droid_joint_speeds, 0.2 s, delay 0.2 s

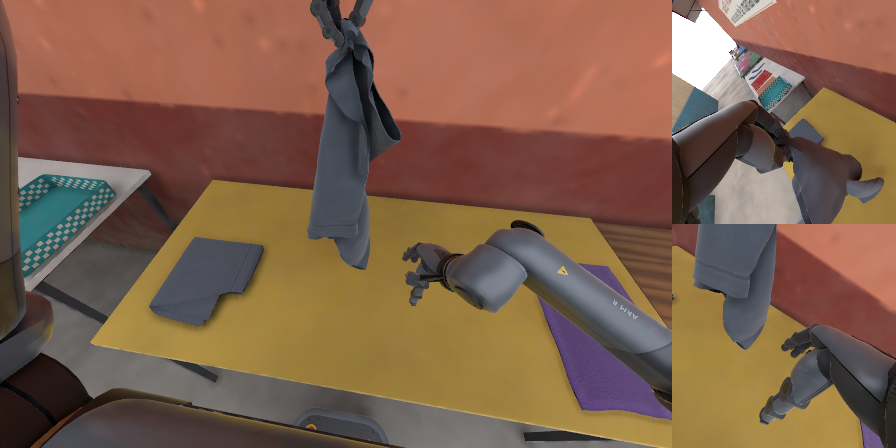R joints 14 60 -25 133 -142 74 -123, 433 -118 459, -1 16 -99, 100 2 0, 91, tips 17 -7 124, 28 100 125, 6 101 125, -17 101 121. L joints 146 28 -119 66 127 -111 123, 566 62 876, -1 -1 -100, -16 -99 1, 0, tips 16 -43 122, 24 -58 125, 6 -57 124, -13 -51 121. Torso joints 821. Base. Head 9 49. Camera 128 12 963, 65 10 -75, 15 -99 0

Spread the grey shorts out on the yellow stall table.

[-0.03, -0.03, 0.12, -0.12, 0.29, -0.27, -0.06, 0.12, 0.000, 0.008, -0.003, 0.000, 0.000, 0.000, 0.000, 0.000, 0.000, 0.000, -0.008, 0.000, 0.04, 0.09, 0.03, 0.16, -0.08, 0.12, -0.14, 1.00, 0.000, 0.000, 0.000, 0.000, 0.000, 0.000, 0.000, 0.000, 0.000, 0.000, 0.000, 0.000, 0.000, 0.000, 0.000, 0.00, 0.00, 0.00]
